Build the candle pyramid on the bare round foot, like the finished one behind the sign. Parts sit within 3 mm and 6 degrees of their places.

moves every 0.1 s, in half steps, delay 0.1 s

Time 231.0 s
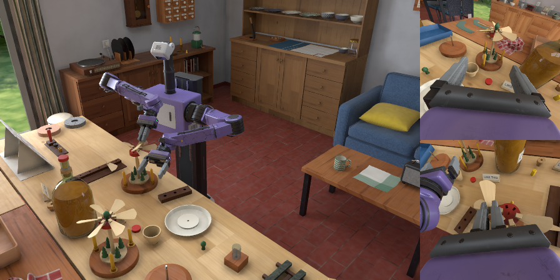C528 R413713641474566429406501535011e358663727 L432721578466528410406500535094e531694648

R448516493500496500500
R434524490501494498500
R441530493
R460530495500496500500
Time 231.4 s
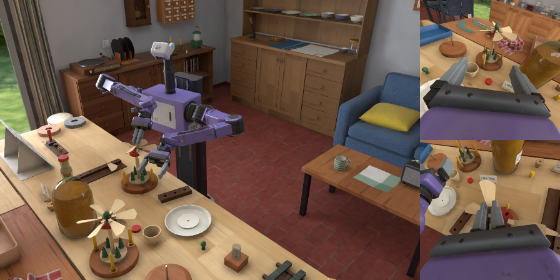C528 R403716640477566428405502532011e350667730 L431721578466528410406500535094e531694648

R482522498
hold
hold
hold
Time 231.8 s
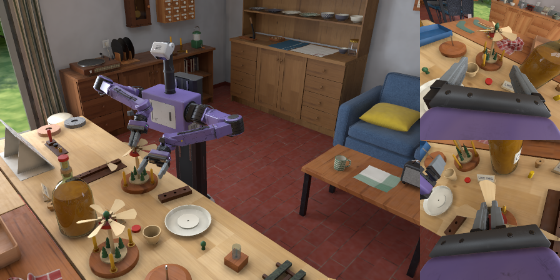C528 R401719639477566428405501531011e348668730 L432721578466528410406500535094e531694648

hold
R497500501
R497504501
R497508501
R498512499
R500514500
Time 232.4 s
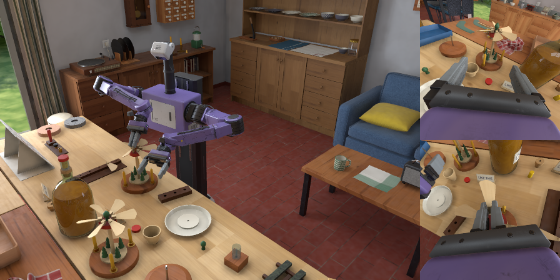C528 R400720639477566428405501531011e348669730 L432721578466528410406500535094e531694648

R500514500
hold
hold
hold
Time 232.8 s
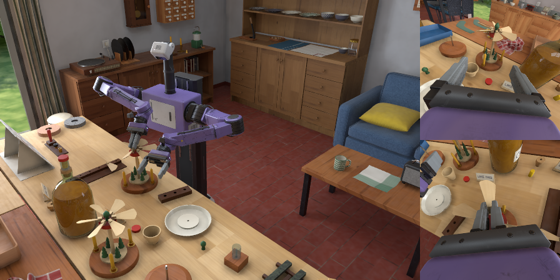C528 R400722639477566428405501531011e348669730 L432721578466528410406500535094e531694648

hold
R502506501500496500500
R502510501500490500500
R504510499500480500500
R507504498500470500500
R511500498500462500500
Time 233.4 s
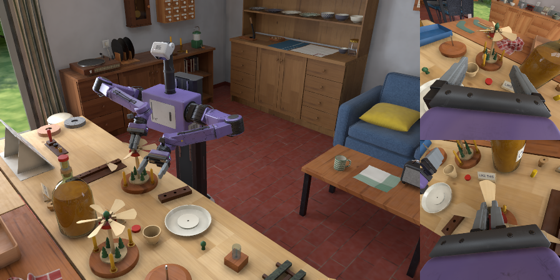C528 R401723639482566427403501524011e345672731 L432721578466528410406500535094e531694648

R513500500500456500500
R513500500501454498500
R513500500499452497500
R512500502499452497500
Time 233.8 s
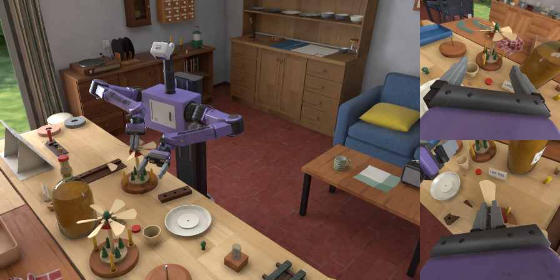C528 R403723639498566425400501503011e340675733 L432721578466528410406500535094e531694648

R514500503498452499500
R513498504500452500500
R513498504500452500500
R513498504500452500500
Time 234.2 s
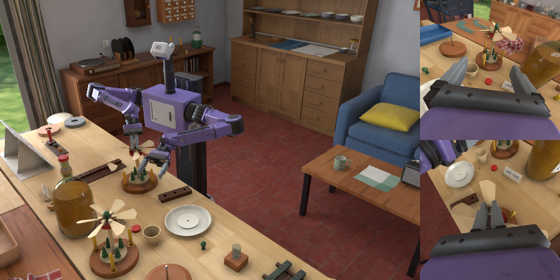C528 R405724640522566428404501471011e332682738 L432721578466528410406500535094e531694648

R511500506498452499500
R511500506498456499500
R509500505498462499500
R507500504500470500500
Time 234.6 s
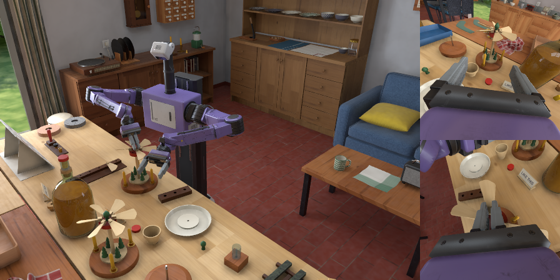C528 R407723640541565437415501447011e330688739 L431721578466528410406500535094e531694648

R505502504500478500500
hold
R501500503500494500510
R500500500500498500505
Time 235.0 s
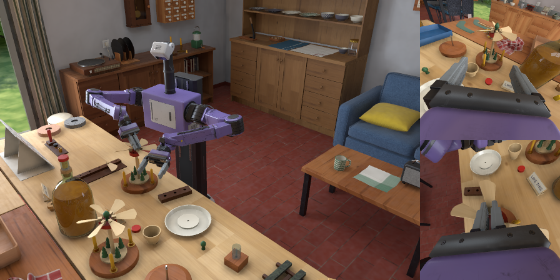C528 R408724641549565442423501437011e329690738 L431721578466528410406500535094e531694648

hold
R500500500
hold
hold
hold
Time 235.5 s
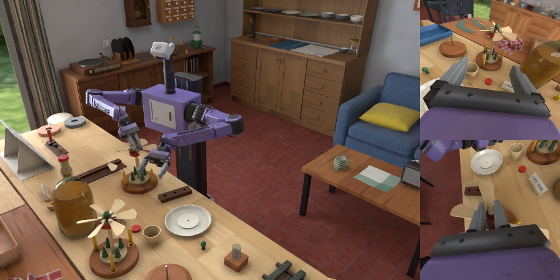C528 R408724641549565442423502436021e329691738 L432721578466528410406500535094e531694648

hold
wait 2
R500482500
R494464504
R477444519501500503500
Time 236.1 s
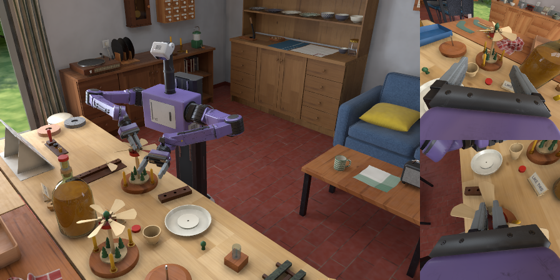C528 R408722641549565442423502436016e329690739 L431721578466528410406500535094e531694648

R450436540
R424444563505498504500
R404456577505496504513
R392474588506496506500
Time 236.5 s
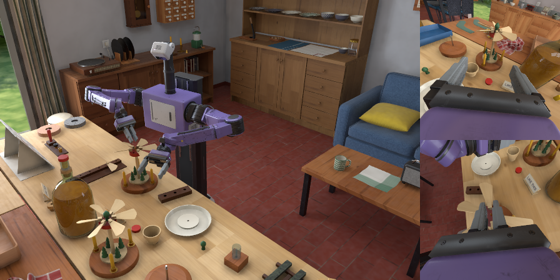C528 R400713648548567443423501436016e324687749 L432721578466527410406500535094e531694648

R389486591506496506500
R388496593506496506500
R389508591506494506500
R395534587507494504500
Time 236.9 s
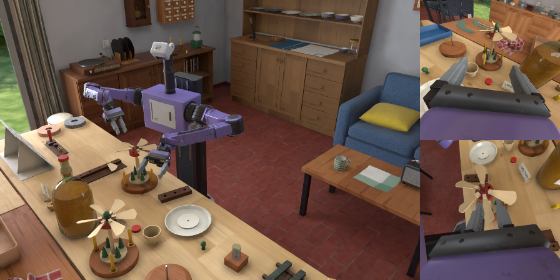C528 R381710663547570446424500435029e318690769 L432721578466527410406500535094e531695648

R403560581507496504500
R414588572507496504500
R423604565
R432616557505496504500
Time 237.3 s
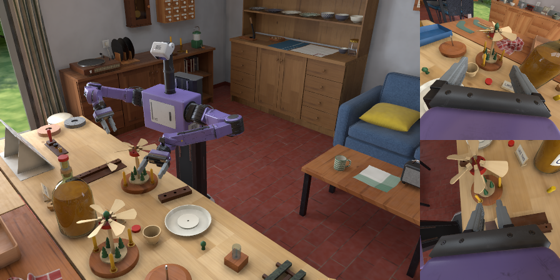C528 R365720677546573449426500433029e316697786 L431721578466527410406500535094e531695648

R438622551
R444626547505498504500
R447628543
R453622539503498503500
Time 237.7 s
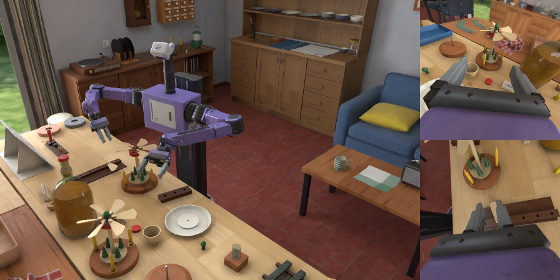C528 R354741685546574452427501432029e318703796 L431721578466528410406500535094e531694648

R459614535
R468590527501498503500
R477564519501500503500
R488536511
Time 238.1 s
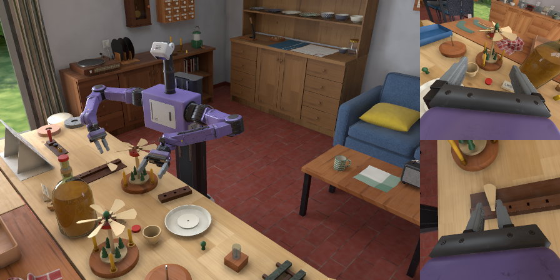C528 R348759691546575453428501431029e319707800 L431721578466528410406500535094e531694648

hold
hold
hold
hold
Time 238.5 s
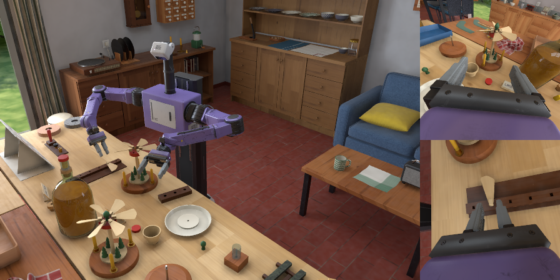C528 R347762692545576453427500431029e319707801 L432721578466528410406500535094e531694648

R506508494499500502500
R512520489
R519534481499500504500
R522540478
R520538479
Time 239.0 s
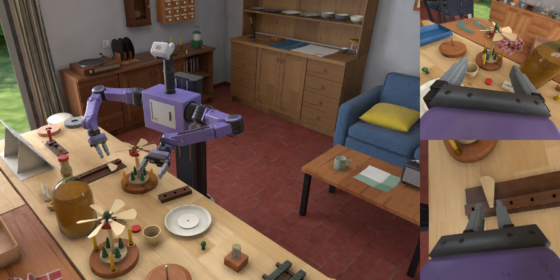C528 R349766690544576453428499431029e318708797 L432721578466528410406500535094e531694648

R516530484497500501500
R510518491
hold
R503502499500500500500
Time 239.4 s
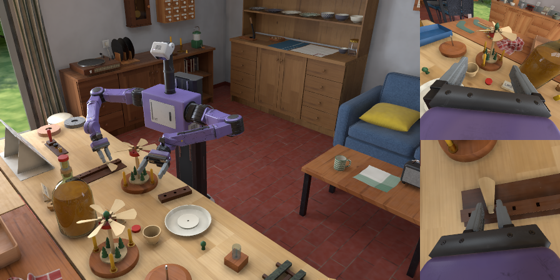C528 R351771687543576452428498431029e317709795 L431721578466528410406500535094e531694648

R500500500
R500500500500500500478
hold
hold
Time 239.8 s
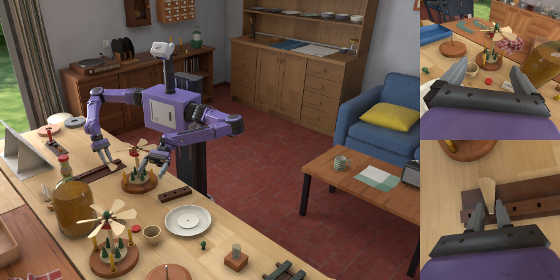C528 R351771687543576452428498431011e317709795 L431721578466528410406500535094e531694648

hold
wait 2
R500484500
R500464500
R506432494500506500500
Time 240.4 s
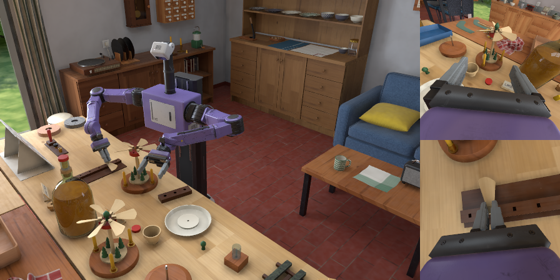C528 R351769687543576452428498431011e318708795 L431721578466528410406500535094e531694648

R515408488500512500500
R525388481500518500500
R532378475501522498500
R535374472501526498500e496474480
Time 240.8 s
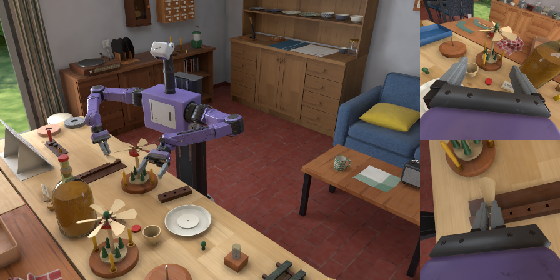C528 R355751684539576448422498438011e318704795 L432721578466527410406500535094e531694648

R538372469499528497500
R543374468499530497500
R546376463498532499500
R556384458498536499500
